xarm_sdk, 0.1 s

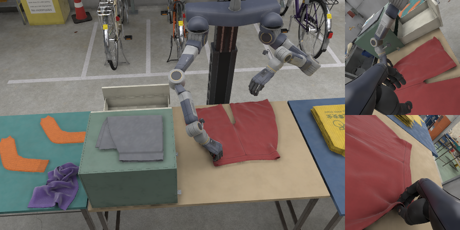R 618 -166 824, 0 0 -100, 25 97 0, 0, tips 15 44 122, 22 58 126, 5 57 125, -13 52 121, -27 54 109. L 360 95 1055, 0 0 -100, -36 93 0, 39, tips 15 -20 124, 21 -74 125, 4 -74 125, -12 -75 122, -27 -76 110. Base. Camera 1637 -424 2181, -70 3 -71, 6 100 -2
right.set_servo_cartesian([618.1, -165.8, 824.5, -179.8, 0.0, 165.3])
right.set_gripper_position(0)
right.move_thumb(15.3, 43.8, 122.4)
right.move_index(21.7, 57.8, 125.7)
right.move_middle(4.5, 56.7, 124.6)
right.move_ring(-12.7, 52.1, 121.4)
right.move_little(-27.1, 54.1, 109.4)
left.set_servo_cartesian([360.0, 95.1, 1055.2, 179.8, 0.3, -158.8])
left.set_gripper_position(345)
left.move_thumb(14.8, -19.9, 124.2)
left.move_index(21.0, -73.9, 125.4)
left.move_middle(3.7, -74.0, 125.3)
left.move_ring(-12.4, -74.5, 122.0)
left.move_little(-27.5, -76.2, 109.6)
base.move(0.0, 0.0, 0.0)

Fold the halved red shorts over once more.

right.set_servo_cartesian([618.1, -165.6, 824.7, -179.8, 0.0, 165.3])
right.move_thumb(17.3, 57.7, 115.9)
right.move_index(20.5, 46.0, 121.4)
right.move_middle(4.7, 52.4, 122.5)
right.move_ring(-12.6, 52.3, 121.1)
right.move_little(-27.1, 54.0, 109.4)
left.set_servo_cartesian([351.6, 65.6, 1045.1, 179.7, 0.1, -160.4])
left.set_gripper_position(360)
left.move_thumb(14.8, -19.2, 124.2)
left.move_index(21.0, -74.4, 125.4)
left.move_middle(3.7, -74.6, 125.3)
left.move_ring(-12.4, -74.3, 122.0)
left.move_little(-27.4, -77.9, 109.6)
